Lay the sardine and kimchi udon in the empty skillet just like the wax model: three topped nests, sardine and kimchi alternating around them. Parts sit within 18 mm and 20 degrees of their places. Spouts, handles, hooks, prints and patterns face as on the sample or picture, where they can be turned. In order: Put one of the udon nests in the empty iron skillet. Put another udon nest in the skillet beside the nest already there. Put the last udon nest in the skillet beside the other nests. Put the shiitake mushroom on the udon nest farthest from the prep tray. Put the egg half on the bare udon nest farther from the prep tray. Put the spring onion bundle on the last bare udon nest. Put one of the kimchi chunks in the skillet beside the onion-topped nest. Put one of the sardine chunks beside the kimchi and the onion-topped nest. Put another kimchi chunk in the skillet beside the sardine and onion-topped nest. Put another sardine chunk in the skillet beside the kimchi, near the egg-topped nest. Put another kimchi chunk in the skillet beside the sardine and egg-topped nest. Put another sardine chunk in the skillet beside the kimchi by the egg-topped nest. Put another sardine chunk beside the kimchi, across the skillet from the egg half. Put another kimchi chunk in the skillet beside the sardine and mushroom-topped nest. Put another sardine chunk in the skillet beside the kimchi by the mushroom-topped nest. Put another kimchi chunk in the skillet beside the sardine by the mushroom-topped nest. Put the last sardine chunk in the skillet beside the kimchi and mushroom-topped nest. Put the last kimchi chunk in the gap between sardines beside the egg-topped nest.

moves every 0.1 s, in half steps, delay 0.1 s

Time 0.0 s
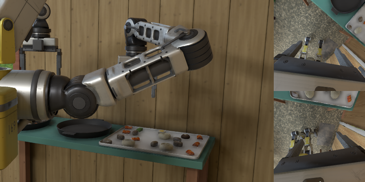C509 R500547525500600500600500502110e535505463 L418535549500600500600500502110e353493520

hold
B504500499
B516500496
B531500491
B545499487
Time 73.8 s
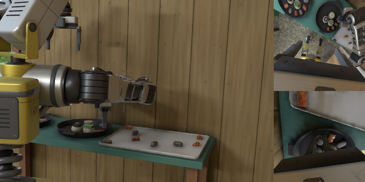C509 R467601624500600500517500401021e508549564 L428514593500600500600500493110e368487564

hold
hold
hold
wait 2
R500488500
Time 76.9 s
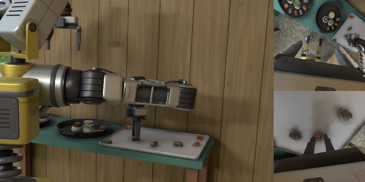C509 R503601588500600499530500405030e539546527 L428514593500600500600500493110e368487564

hold
R500502500500500500497
hold
R500500500500500500497
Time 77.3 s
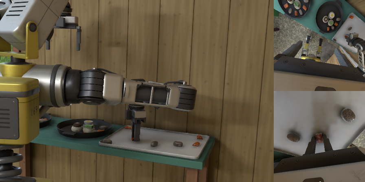C509 R503603589500600500530500405025e539546527 L428514593500600500600500493110e368487564

hold
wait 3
R500488500
R500474500
R494454506500498500500
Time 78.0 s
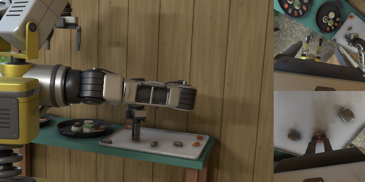C509 R503601588500600499530500405024e539546527 L428514593500600500600500493110e368487564

R483442519500494500500e494482524
R464446543500488500500
R446462562500484500500
R433480573500482500500
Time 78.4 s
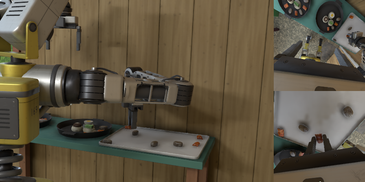C509 R496590597500600500538500407024e535544537 L428514593500600500600500493110e368487564

R432494576500482500500
R430500576500482500500
R430502578500484500500
R430500578502482499500
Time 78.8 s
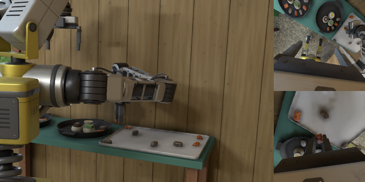C509 R481589613500600499549499413024e521544555 L428514593500600500600500493110e368487564

R432502578502482499500
R432510576503482501500
R437522572503484501500
R453542553502486499500
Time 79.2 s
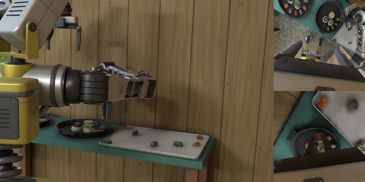C509 R468590627500600499559500419024e508544565 L428514593500600500600500493110e368487564

R470556534500490500500
R489552517
R498538505
R500524500 L500500500
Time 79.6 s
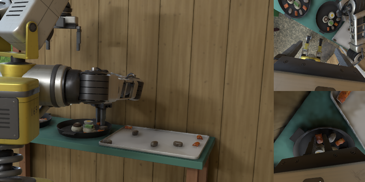C509 R462600633500600499564499423024e497547570 L428514593500600500600500493110e368487564

R500514500502500499507
hold
R502502499
hold
